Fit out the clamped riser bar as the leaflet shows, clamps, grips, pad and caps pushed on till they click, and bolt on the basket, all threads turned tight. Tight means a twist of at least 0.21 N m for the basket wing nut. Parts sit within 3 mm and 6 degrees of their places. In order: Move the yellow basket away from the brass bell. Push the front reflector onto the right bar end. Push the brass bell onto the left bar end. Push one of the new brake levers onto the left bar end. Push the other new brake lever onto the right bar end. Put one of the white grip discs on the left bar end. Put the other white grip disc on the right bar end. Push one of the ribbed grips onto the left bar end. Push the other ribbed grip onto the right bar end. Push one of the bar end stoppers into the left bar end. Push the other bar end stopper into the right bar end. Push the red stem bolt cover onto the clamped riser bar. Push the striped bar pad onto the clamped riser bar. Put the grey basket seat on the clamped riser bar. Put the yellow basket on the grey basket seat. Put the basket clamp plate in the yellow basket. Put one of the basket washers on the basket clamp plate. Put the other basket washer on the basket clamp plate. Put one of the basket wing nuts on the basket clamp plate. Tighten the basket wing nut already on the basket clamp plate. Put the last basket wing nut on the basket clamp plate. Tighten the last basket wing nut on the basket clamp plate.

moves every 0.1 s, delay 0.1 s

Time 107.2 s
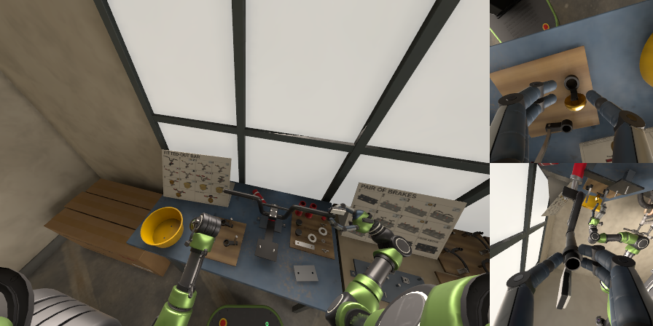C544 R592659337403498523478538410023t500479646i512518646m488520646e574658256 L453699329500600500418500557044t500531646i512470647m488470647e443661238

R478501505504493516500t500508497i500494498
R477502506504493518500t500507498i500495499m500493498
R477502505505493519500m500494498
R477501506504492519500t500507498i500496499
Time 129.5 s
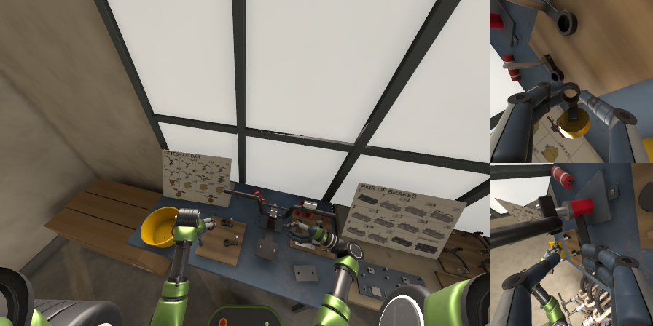C544 R552686333421546540538589474032t500475645i512523646m488524647e552661238 L457700344541580543428557462022t500520645i512481646m488480646e445661242

R479504493531490465500 L502489516494460473500
R479503493531488465500 L502489516492460472500
R479502493531486466500 L502488515490461472500
R480501494531485466500 L502488515488462471500
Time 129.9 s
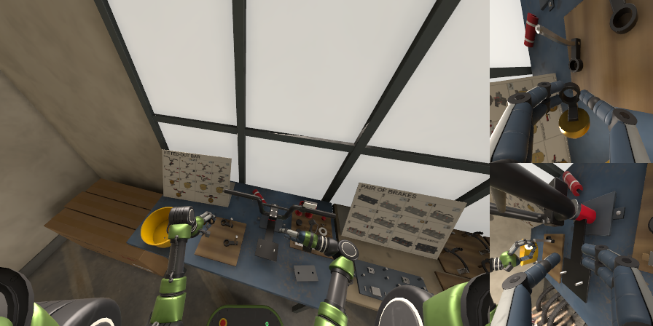C544 R546688331436559550570571506032t500475645i512523646m488524647e549660231 L457696349541571557469570435022t500520645i512481646m488480646e445661244

R480500494531483467500 L502487515486463471500
R481499494531482468500 L502486516484464471500
R481498493530480468500 L502485515482464471500
R482498493530478469500 L502484515480466471500
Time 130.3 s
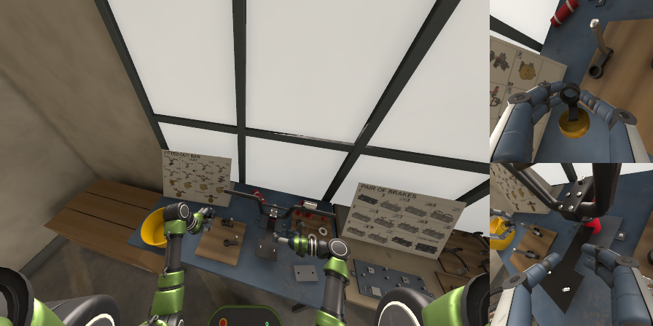C544 R540689330449561561586536537032t500475645i512523646m488524647e547659224 L458693355537568564518562424022t500520645i512481646m488480646e445661249

R483497493529477469500 L501484514478467471500
R483497493529476470500 L501483514476469471500
R484496493529475470500 L500482514474470472500
R484496493528473471500 L500481513471471472500
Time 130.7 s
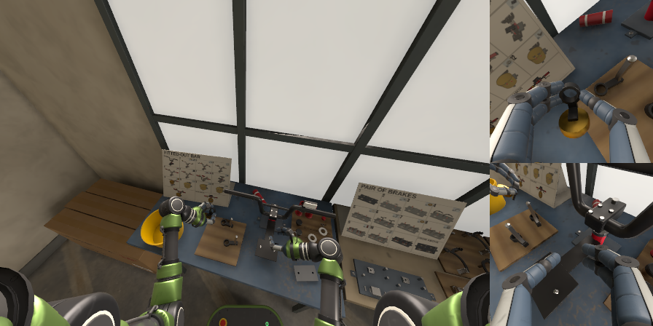C544 R535688328454557568579492560032t500475645i512523646m488524647e548658219 L459688359536570561560533427022t500520645i512481646m488480646e443660255

R484496493528472472500 L500481512470473472500
R485495493527471472500 L500481512468474472500
R485495493527471472500 L501481511467476472500
R486494493526470473500 L500480510465478473500
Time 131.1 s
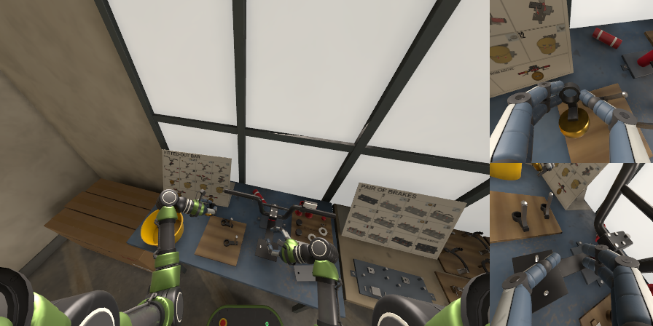C544 R530687326450550571552452571032t500475645i512523646m488524647e550657215 L459683363540577550583492445022t500520645i512481646m488480646e441659263

R486494493525469473500 L500480510465479473500
R486494493524468473500 L500480509464481473500
R486494492524468473500 L500480509463481474500
R487494492524467474500 L501480507462483474500
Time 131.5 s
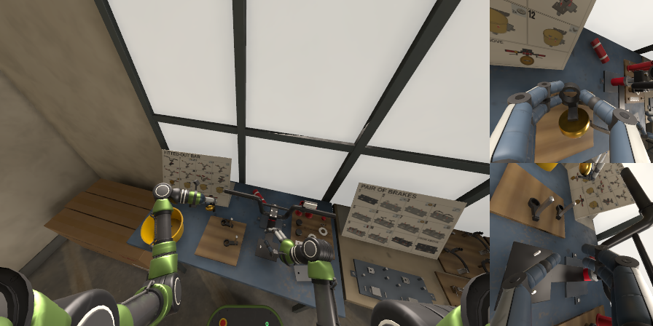C544 R526686324442547566511424564032t500475645i512523646m488524647e554656213 L459677366553578532585452476022t500520645i512481646m488480646e438656271

R487493493523467474500 L502481506461484474500i500514495m500513495
R488493493522466475500 L502481506460486474500
R488493493522466475500 L502482506460488474500
R488493493521465475500 L503482505459490474500
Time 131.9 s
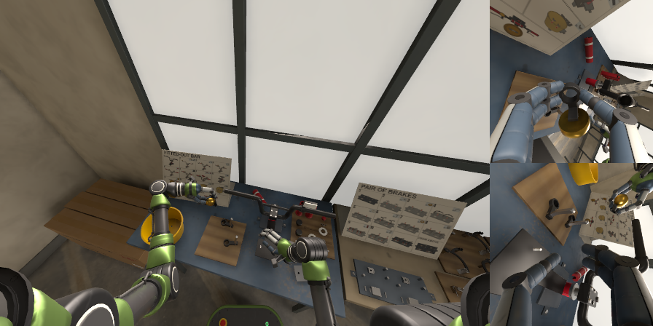C544 R521684322433549556470413540032t500475645i512523646m488524647e557656213 L460671368570570511569429515022t500520645i512481646m488480646e435654277

R488493493521465474500 L505483505459491475500
R488492493520464474500 L507484504459493475500
R488492492520464474500 L509484504458494475500
R488492492519464475500 L511486503458497476500
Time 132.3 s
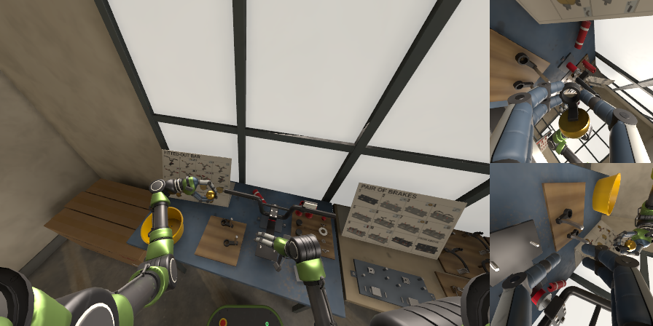C544 R517682320429557542439421504032t500475645i512524646m488524647e561657214 L461666370586550493546428552022t500520645i512481646m488480646e433651282

R488492492519464475500 L514487503457499476500
R489492492519464475500 L518488502457501477500
R489491493519464474500 L520490501459503478500
R489491492518464474500 L516493500470503484500
